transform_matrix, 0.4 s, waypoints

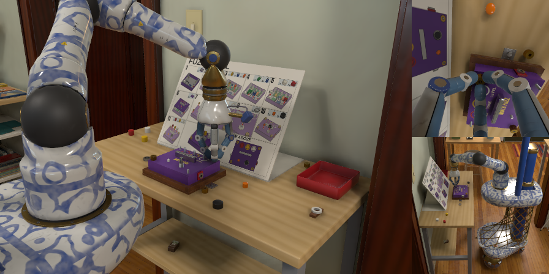R 451 -49 61, 1 0 -100, -92 39 -1, 10, tips 0 -13 146, 11 6 147, -12 7 146. Base. Camera -272 -591 432, 74 58 -34, 62 -78 0
matrix: -0.394 -0.919 0.006 0.451 -0.919 0.394 -0.002 -0.049 -0.001 -0.006 -1.000 0.061; gripper: 0.010; thumb: 0.000 -0.013 0.146; index: 0.011 0.006 0.147; middle: -0.012 0.007 0.146
base: 0.000 0.000 0.000

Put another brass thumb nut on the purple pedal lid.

matrix: -0.482 -0.876 0.005 0.451 -0.876 0.482 -0.001 -0.049 -0.001 -0.005 -1.000 0.062; gripper: 0.012; thumb: 0.000 -0.014 0.146; index: 0.012 0.007 0.147; middle: -0.013 0.007 0.146
